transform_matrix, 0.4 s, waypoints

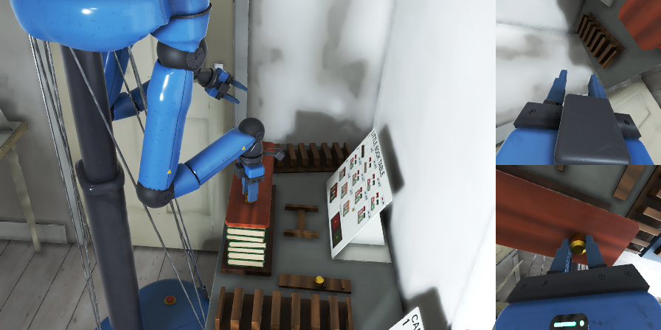R 285 -166 242, 0 0 -100, -3 -100 0, 29. L 430 228 368, 81 0 -58, -58 0 -81, 43. Base. Camera -271 -1291 1209, 36 74 -57, 90 -43 2
right matrix: 1.000 -0.026 -0.001 0.285 -0.026 -1.000 -0.001 -0.166 -0.001 0.001 -1.000 0.242; gripper: 0.029
left matrix: 0.004 -0.580 0.815 0.430 -1.000 -0.003 0.003 0.228 0.001 -0.815 -0.580 0.368; gripper: 0.043
base: 0.000 0.000 0.000

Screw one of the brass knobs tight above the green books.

right matrix: 1.000 -0.026 0.000 0.285 -0.026 -1.000 0.000 -0.166 0.000 0.000 -1.000 0.235; gripper: 0.021
